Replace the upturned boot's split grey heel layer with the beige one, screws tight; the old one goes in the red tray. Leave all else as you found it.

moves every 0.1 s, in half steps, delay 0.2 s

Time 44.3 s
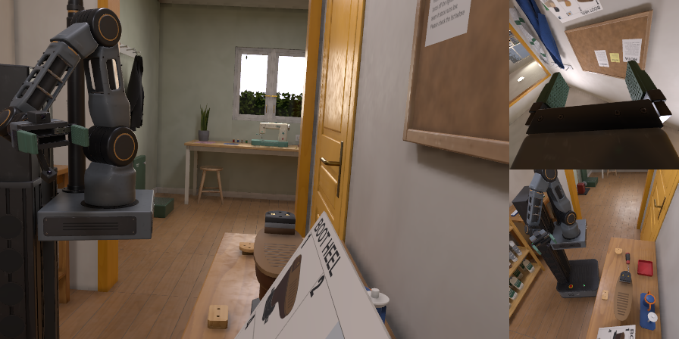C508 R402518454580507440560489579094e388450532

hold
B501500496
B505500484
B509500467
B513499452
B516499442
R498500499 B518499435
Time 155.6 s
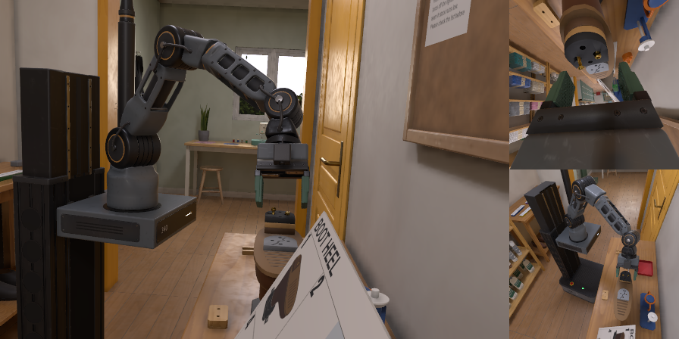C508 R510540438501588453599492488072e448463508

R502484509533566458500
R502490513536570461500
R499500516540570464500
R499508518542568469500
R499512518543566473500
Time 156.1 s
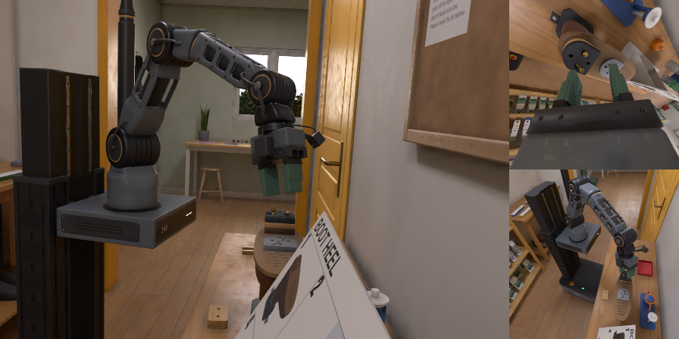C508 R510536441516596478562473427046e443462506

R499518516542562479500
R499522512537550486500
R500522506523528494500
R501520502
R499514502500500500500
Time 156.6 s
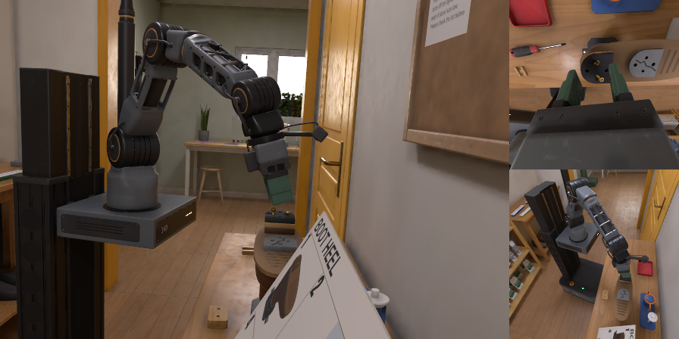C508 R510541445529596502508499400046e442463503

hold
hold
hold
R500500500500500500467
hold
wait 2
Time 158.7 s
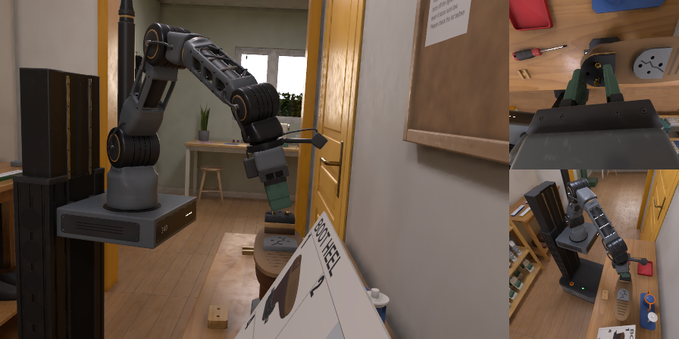C508 R510543445529596502507500400030e442463502

R501480498491488502540
R499464498482474505540
R499464498469456514540
R500474492459440519540
R500492485457434525540
R499506483458432529536
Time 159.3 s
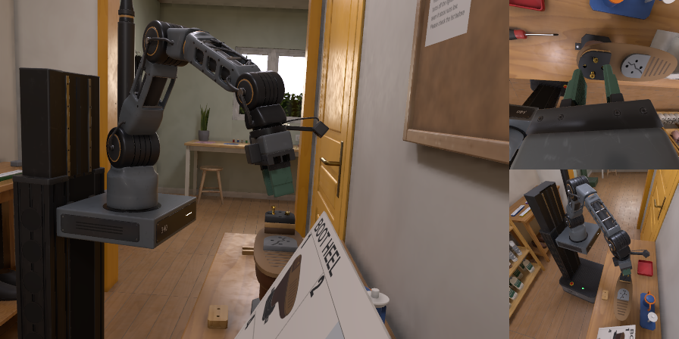C508 R510537444524597491533484407032e441462505

R501516484461432533500
R500520485462434537500
R500520487465436542500
R500522487468438545500
R500524487473446542500
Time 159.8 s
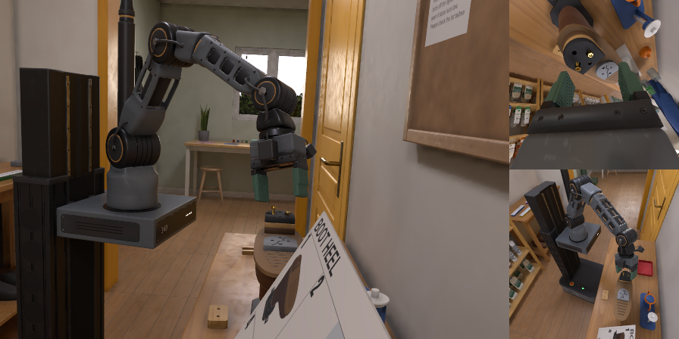C508 R510539440508593465587476457072e444462507

R501528490480458534500
R501530496490476520500
R498526499
R498516499
hold
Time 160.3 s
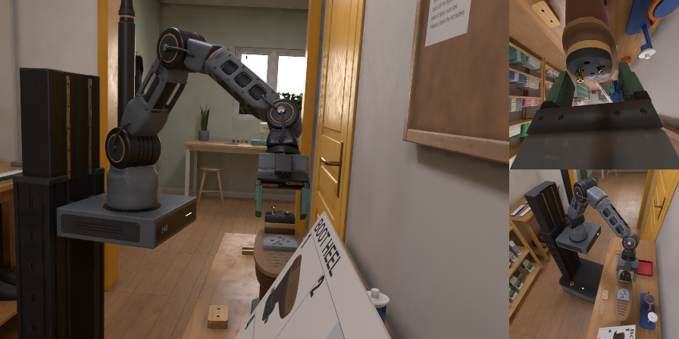C508 R510547438498586450600501498072e449465507

hold
hold
R500498500500500500495
hold
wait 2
R500500500500500500495
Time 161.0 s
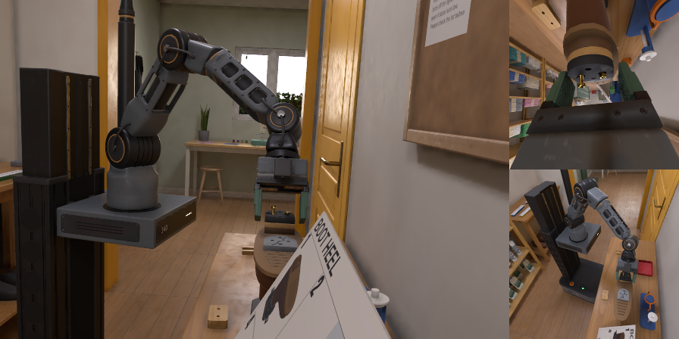C508 R509548438498586450600500497071e450465507

hold
R500500500500500500495
hold
R500500500500500500495
hold
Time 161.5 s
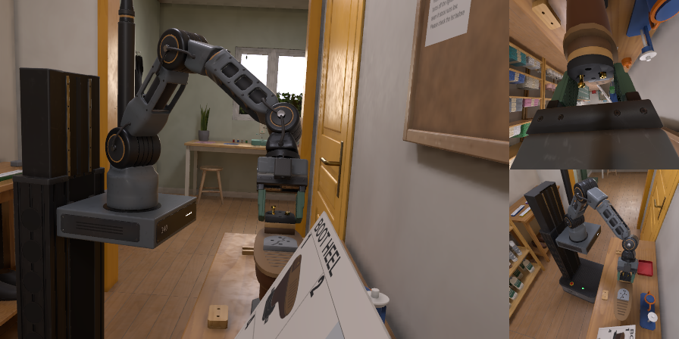C508 R509548438498586450600500497057e450465507

hold
hold
R500500500500500500495
hold
hold
R500500500500500500512
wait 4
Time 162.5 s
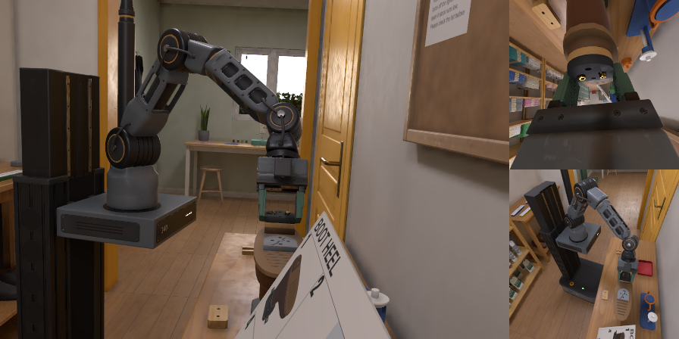C508 R509548438498586450600500497056e450465507

hold
hold
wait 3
R502478501502508494500
R502458501504518485500
R499460502511538470500
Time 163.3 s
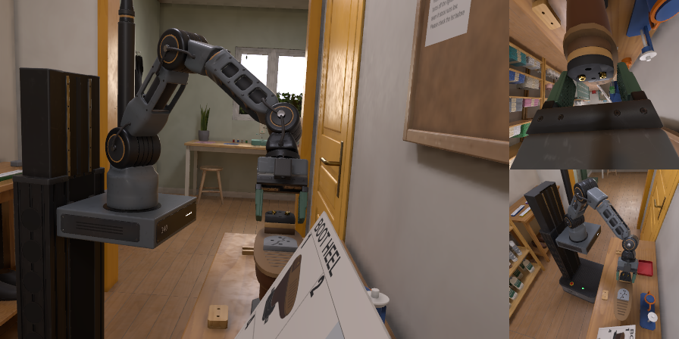C508 R509548438498586450600500496068e450465507

R499476504516556459500
R501480502520566454500
R503478505522568454500
R501478504524568459500
R498482506528568462500
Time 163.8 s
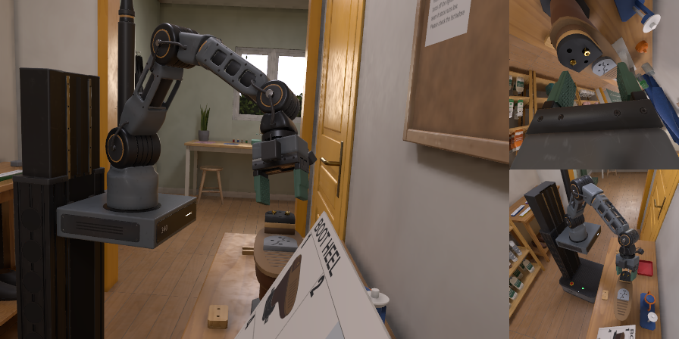C508 R510539438508592461582472450068e445462508

R496492507529568465500
R495504509531570465500
R498516508532570470500
R501522504533570472500
R501524504534568475500
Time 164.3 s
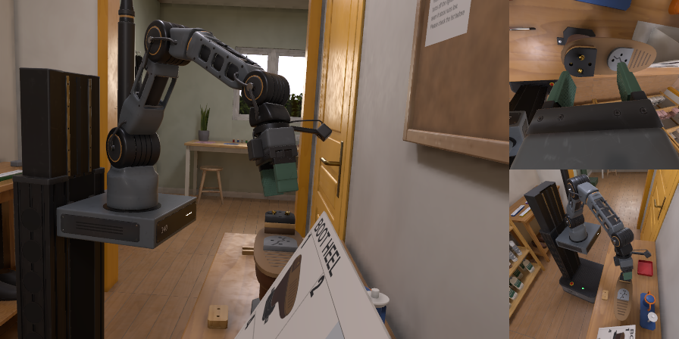C508 R509537440520595478519474405068e442461507

R501524504533562480500
R501524502520538489500
R500522500
R500514500
R500504500500498500500
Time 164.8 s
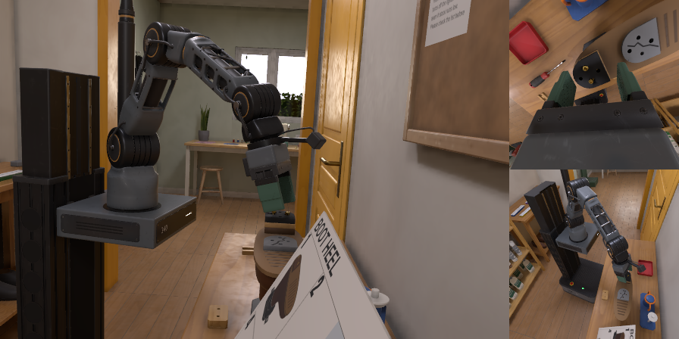C508 R510543441528596490467500406068e442463503

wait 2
R500500500500500500460
R500500500500500500460
R500500500500500500460
hold
R500500500500500500460
R500500500500500500460
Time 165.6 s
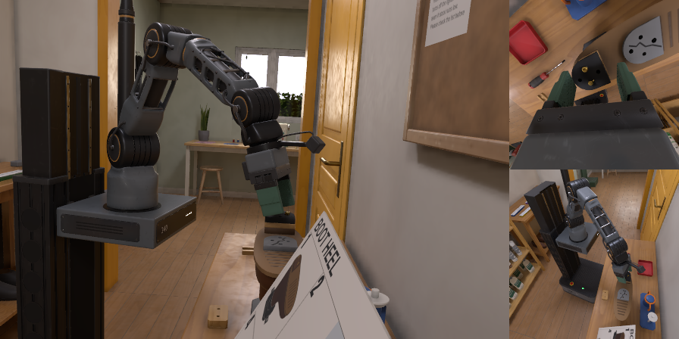C508 R510544441528596490467500405064e442463503

R500500500500500500467
hold
hold
hold
hold
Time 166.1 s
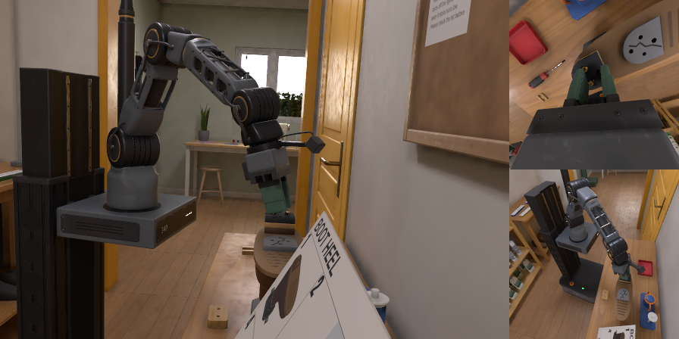C508 R510544441528596490467500405019e442463503

hold
hold
hold
R500500500500500500517
hold
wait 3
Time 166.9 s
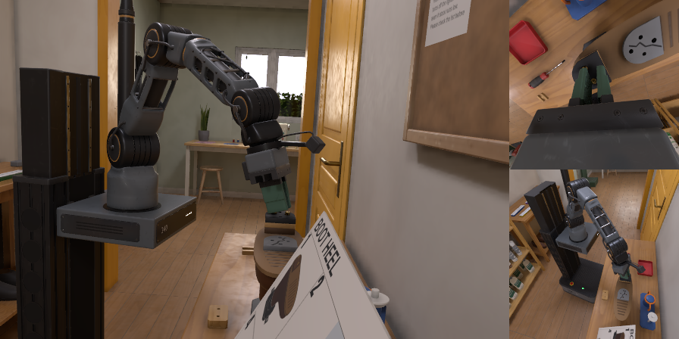C508 R510544441528596490467500405013e442463503

hold
hold
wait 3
R501478498493488502540
R500456494485474508540
R499456483477456516540
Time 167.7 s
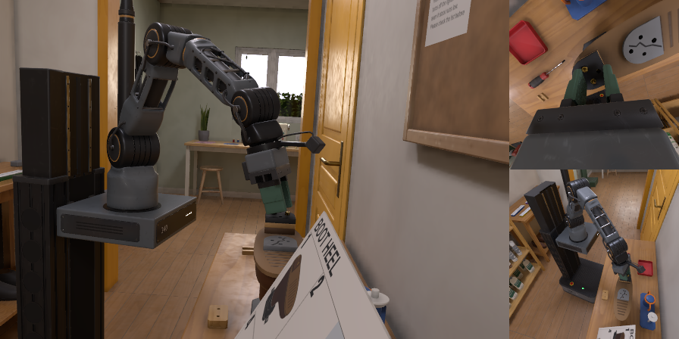C508 R510544441528596490467500405030e442463503

R499468468469438522540
R498484458467432526539
R497492451467432528500
R497500451470432531500
R499506452471432535500
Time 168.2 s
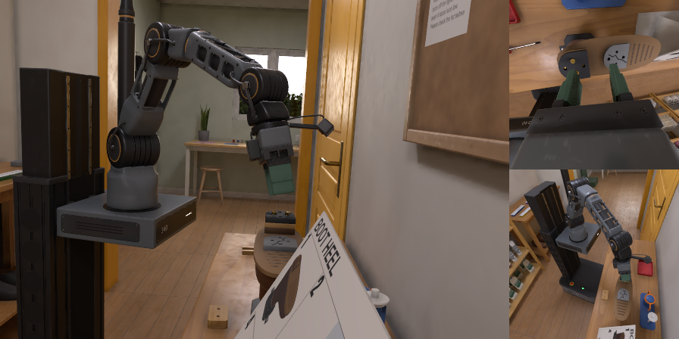C508 R509535435520596479516475404051e443463503

R499510452473434536500
R499514452474434538500
R498520456476434541500
R499524460479436544500
R498532470480436546500
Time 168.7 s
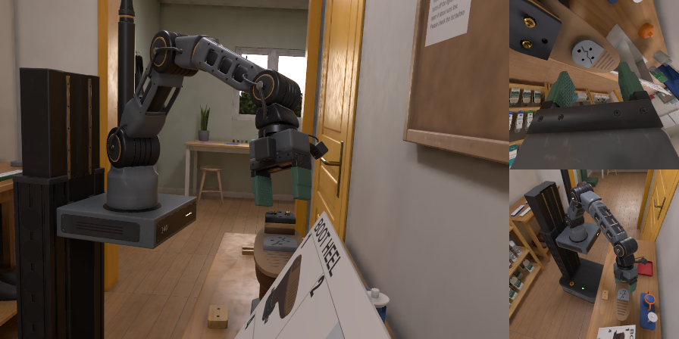C508 R509537421508592463578471444072e448469498

R498536479483442543500
R498524491490466526500
R501506498495488509500
hold
hold
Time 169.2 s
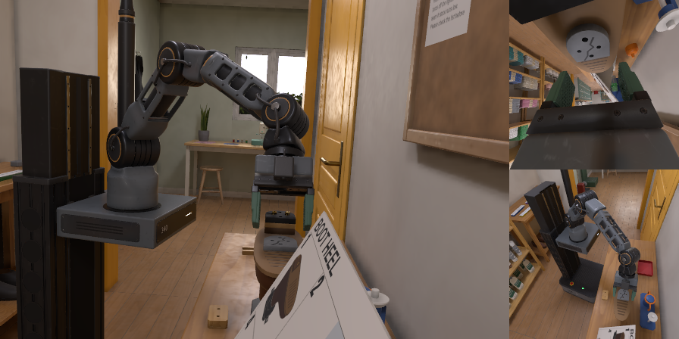C508 R509545414498587450600500496072e452474495

R499516502
R499532502
R502532501
R502522501
R499510502
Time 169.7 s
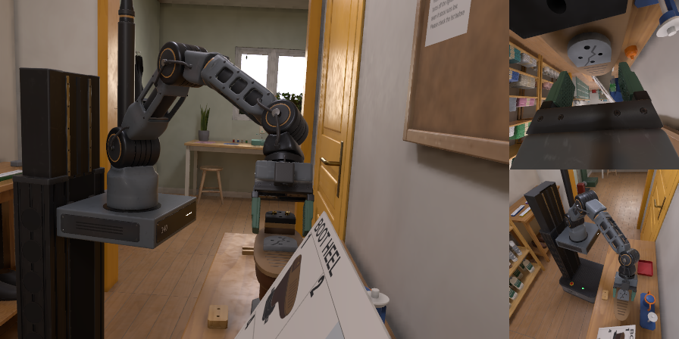C508 R509548414498586449600500497072e453475494

hold
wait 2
R500500500500500500460
R500500500500500500460
R500500500500500500460
R500500500500500500460
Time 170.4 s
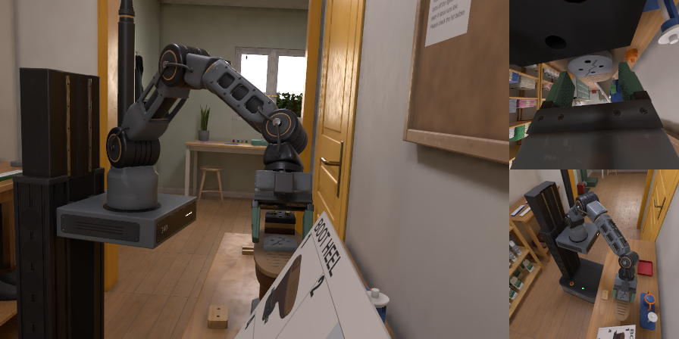C508 R509551414498586449600500497072e454476494

R500500500500500500460
R500500500500500500490
R500500500500500500490
R500500500500500500490
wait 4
R500474500501512490500
R501448502502528478500
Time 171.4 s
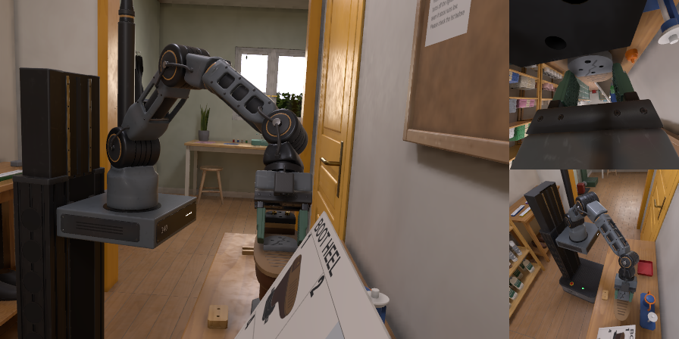C508 R509551414498586449600500497055e454476494

R504434509506546466500
R508436517508562457500
R512442531510568453500
R516450544510568453500
R521464556511570453500
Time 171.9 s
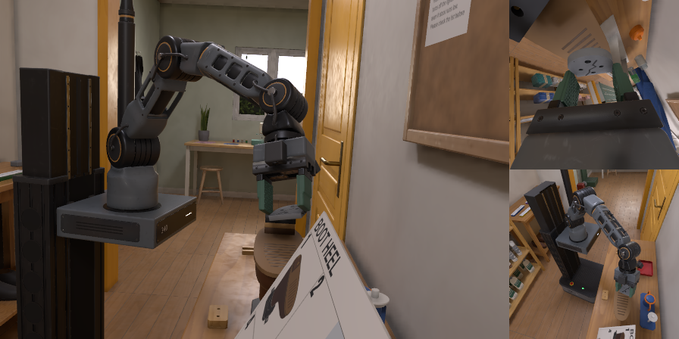C508 R510537417504588453586473457055e450471497

R523480563513570454500
R524496567515570456500
R524506567517570457500
R525514566519570458500
R525518566521572458500
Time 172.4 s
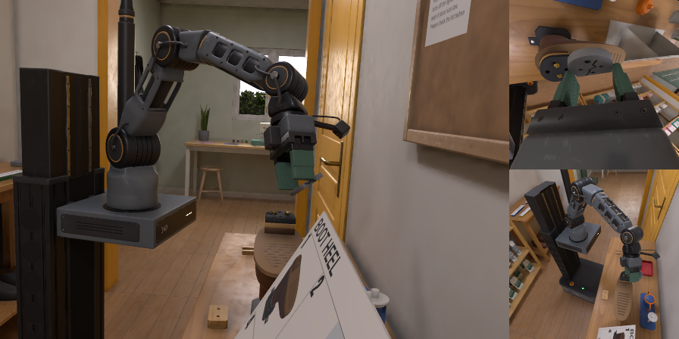C508 R516530434513590458523456413055e447464506

R525522566522572459500
R523524563524572461500
R523526563524570461500
R523528563526570462500
R522530561527572464500
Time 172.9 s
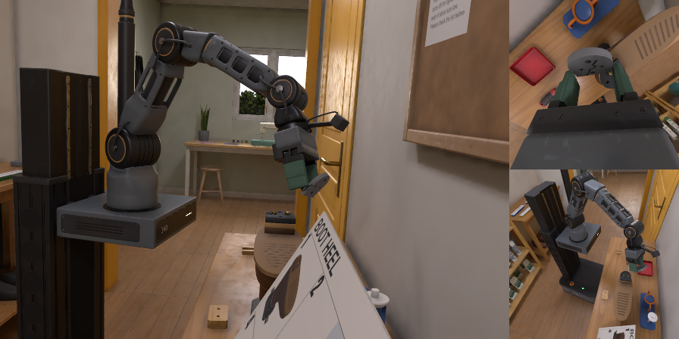C508 R522536452521591465447480418055e446461512

R524532559529572465500
R526534560531572465500
R527536558530572467500
R527540556532572468500
R528542554534572468500
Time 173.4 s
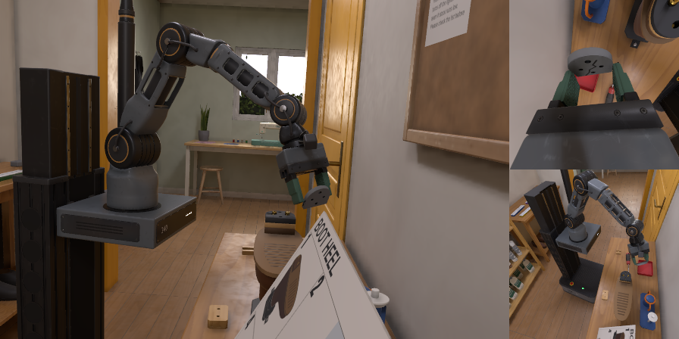C508 R529545469530591472406522472055e447460517

R529544550536572469500
R530544546537570471500
R531546544539570474500
R533548539539570474500
R536554533541572474500
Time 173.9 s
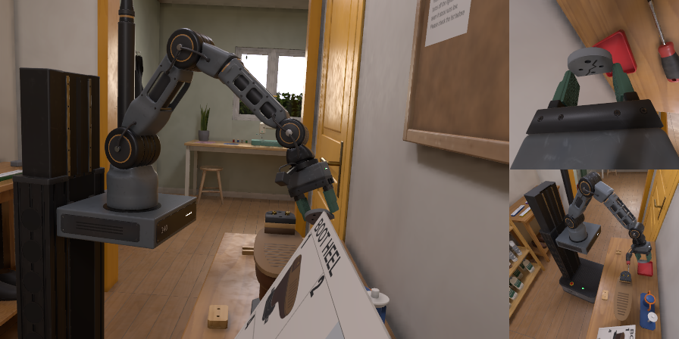C508 R537557483538590479423543547055e453463519

R535556529543570475500
R537558523544570477500
R537558515544570479500
R536558506545568480500
R532550503540560483500
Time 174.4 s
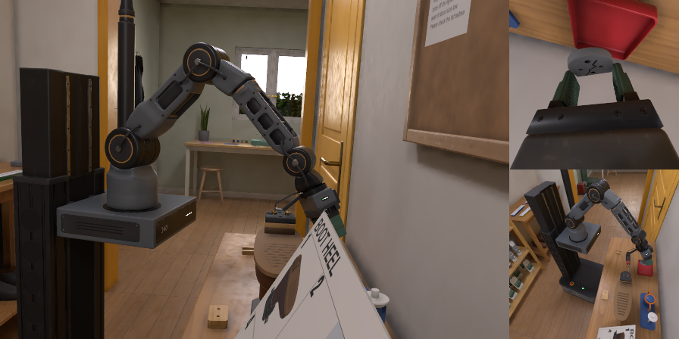C508 R547573492545588486483524596055e463471518

R519530499524534490500
R506510500507510496500
hold
R500498500500500500500
hold
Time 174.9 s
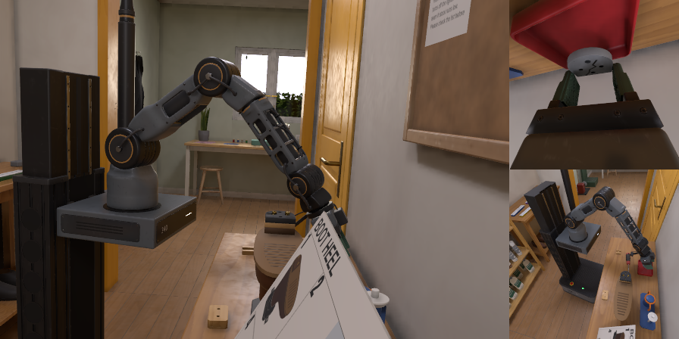C508 R552582492550586490519500598055e470479515

hold
R492518498500502500500
R487538494500504500500
R491540495
R496532499
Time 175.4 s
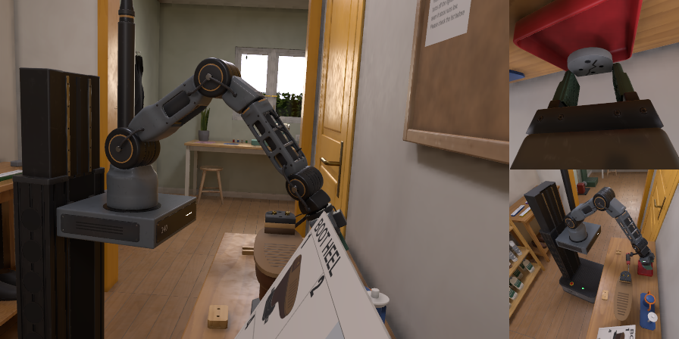C508 R551584492550586490521500598055e471480515

R500524500
R500518500
hold
hold
hold
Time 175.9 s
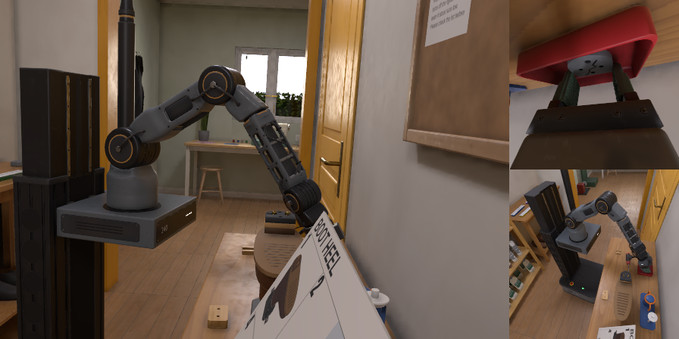C508 R551591491550586489521500598055e474484514

R498506499499500502511
hold
hold
hold
R500502500
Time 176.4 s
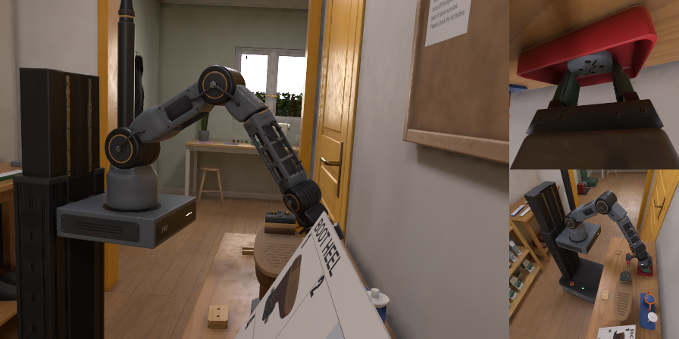C508 R551591491549586489521500598057e474484514

hold
hold
hold
R489474503498498499489
R480450505493490502500
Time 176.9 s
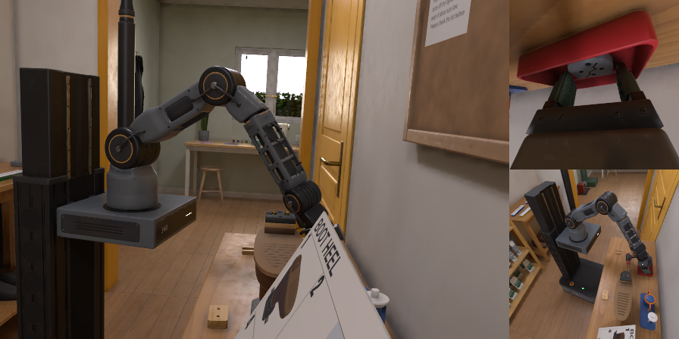C508 R551592491549587489521500598066e474484514

R482454505479468508500
R487470502463444514500
R489480503457434519500
R487478502456432521500
R486478504456432521500
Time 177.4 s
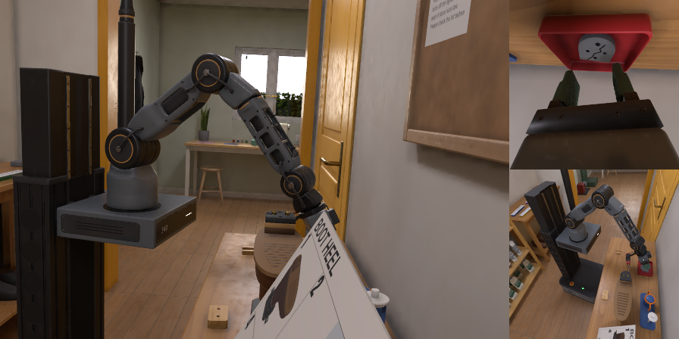C508 R547583492547587486490521597055e469477516

R484480506458432521500
R484482506460430522500
R483484508462430524500
R483486510463432527500
R482486511463430527500
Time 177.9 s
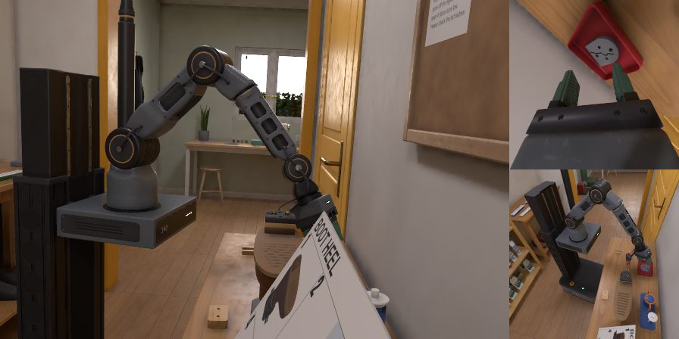C508 R542577494541589480429545554055e465472519

R480490511464432525500
R478492510465432527500
R480494513466432530500
R480496513468432530500
R479498515470430531500
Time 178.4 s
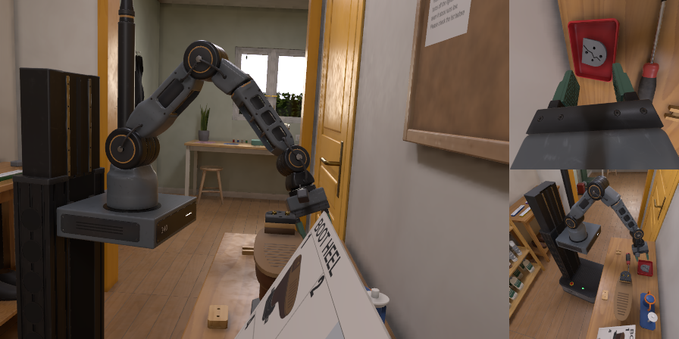C508 R537574497533590473406529481055e462469523

R477500514472430531500
R479502515472430533500
R481502515472430533500
R479504515473430534500
R479504515475430536500
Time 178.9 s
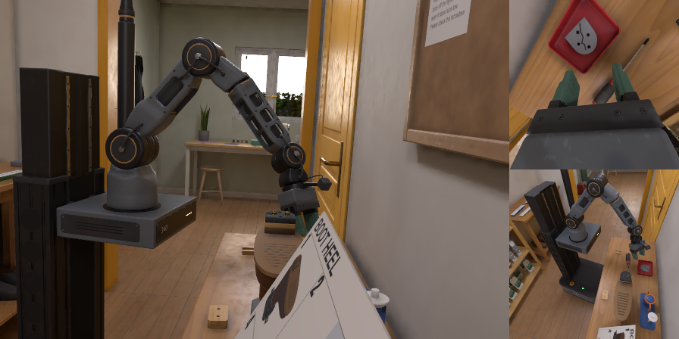C508 R531574501527591467439489422055e460467526

R479506515475430536500
R479508515477430537500
R481506515478432539500
R481506515479430542500
R479506515480430540500
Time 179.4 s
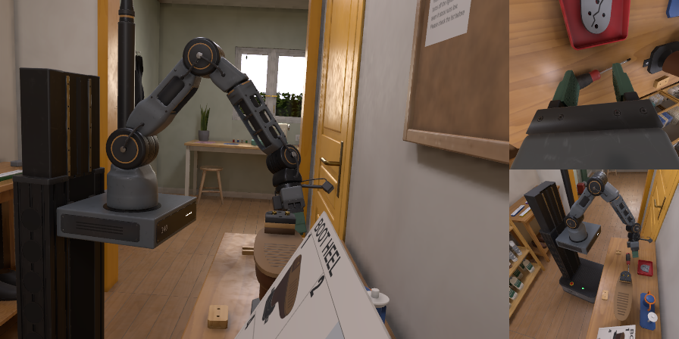C508 R525575505520590461509459409055e460466529

R479506515482430541500
R481506515483430543500
R479508515485432544500
R479506515485432544500
R479506515487432544500
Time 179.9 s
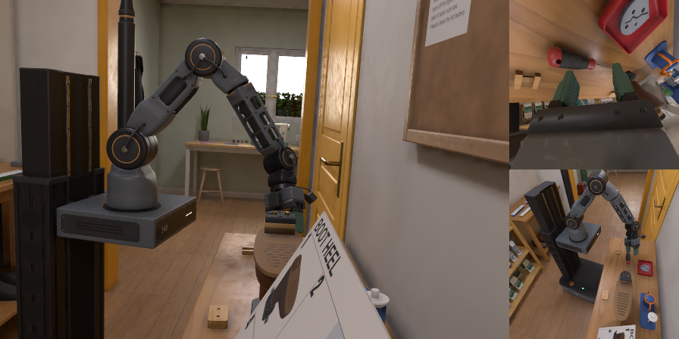C508 R519577509512589456577464448055e460466532

R481506515489430547500
R482506513490436543500
R490502507493462525500
R497500503497488510500
R500500500
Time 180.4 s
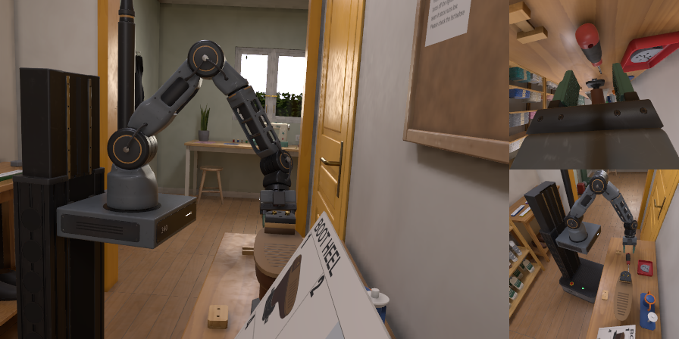C508 R514578513505587451600498508055e461466536

hold
R501504498
R501524496501502498500
R504546493500504500500
R504554495
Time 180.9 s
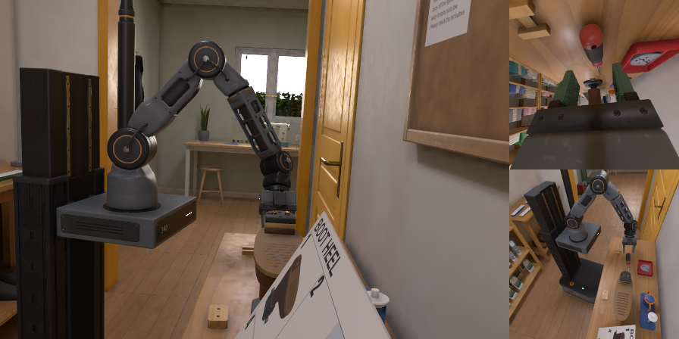C508 R514579512505587450600500509055e462467536

R502552499
R500540500
R500528500
R500514500
hold
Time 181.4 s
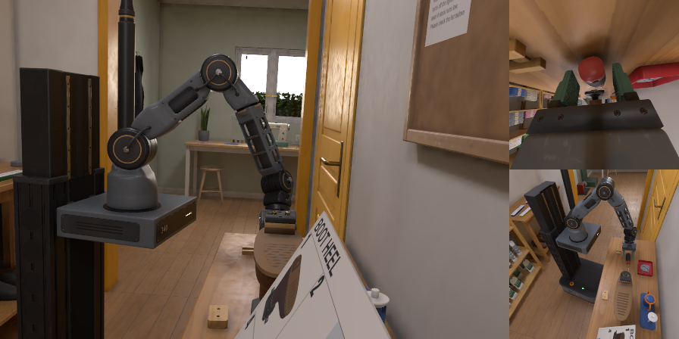C508 R514592512503587450600501508055e470475535

hold
R500500500500502500460
R500500500500502500460
R500500500500500500460
hold
R500500500500500500460
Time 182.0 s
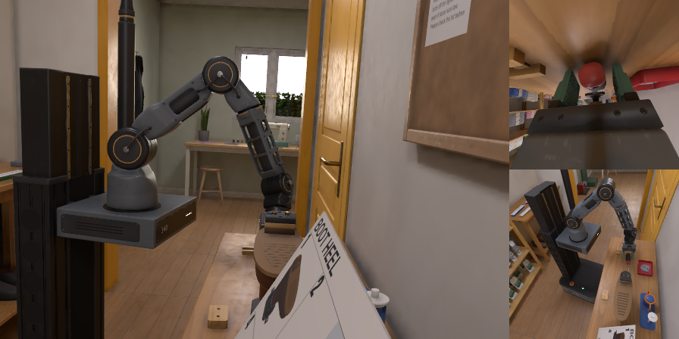C508 R514593512503587450600500507055e471476536

R500500500500500500460
R500500500500500500466
hold
hold
hold
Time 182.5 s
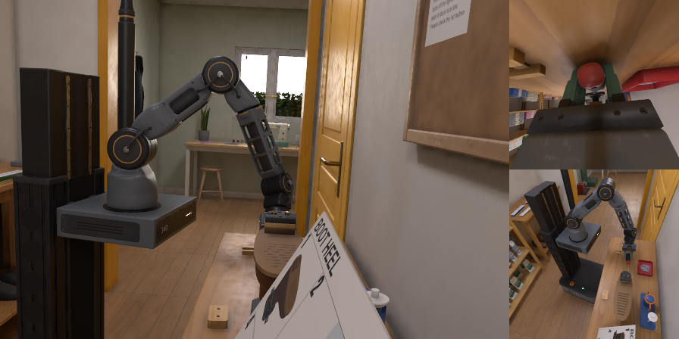C508 R514593512503587450600500507033e471476536

R499466498500514494505
R498432491498532487500
R496412470494552477500
R496408451491570468500
R496410436488578463500
R495416430488578463500
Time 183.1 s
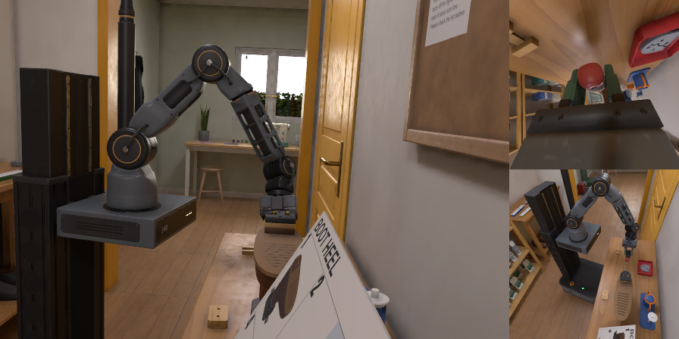C508 R514578507499585447596486477033e464469534

R494416427484578462500
R492414427482576461500
R494416427480574461500
R495416426479574458500
R494416427475572457500
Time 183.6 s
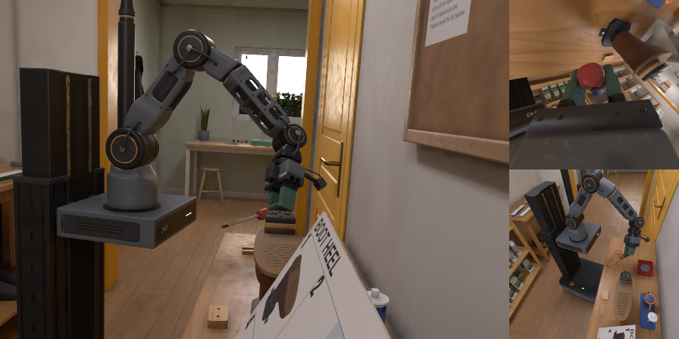C508 R512554488488580441545451425033e454462528

R493416429473572457500
R494416427474570455500
R494416427472568454500
R493416429469566456500
R495416430465566455500
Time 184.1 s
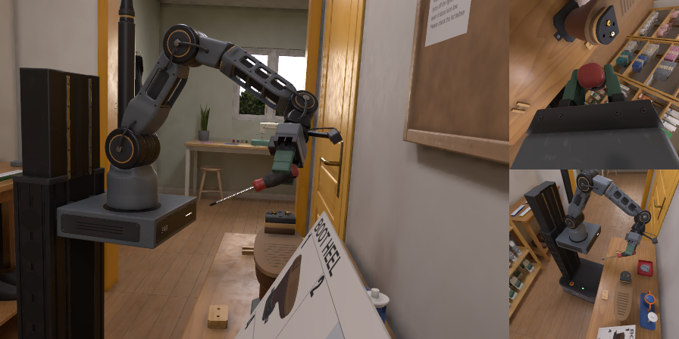C508 R511531468477573435466432435033e449460524

R493418429464564452500
R493418429464562452500
R493416429462560451500
R494420427460560451500
R495440426458558450500
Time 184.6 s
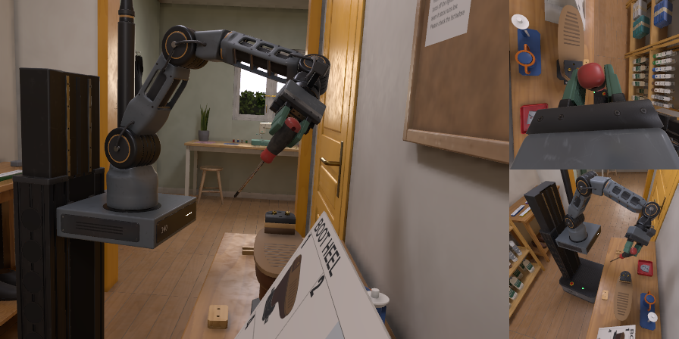C508 R510507448467564431413450496033e450461518

R494468427458554452500
R497522453467538463500
R498566485480522477500
R500572500490510491500
R501552502499502496500
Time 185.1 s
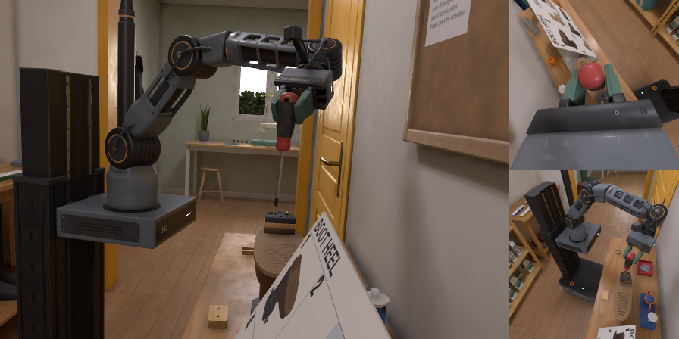C508 R509502431458556428412497548033e456468509

R501528504513500491500
R500508506527500485500
R500500506532500482500
R500502508533500480500
R500500508533500480500
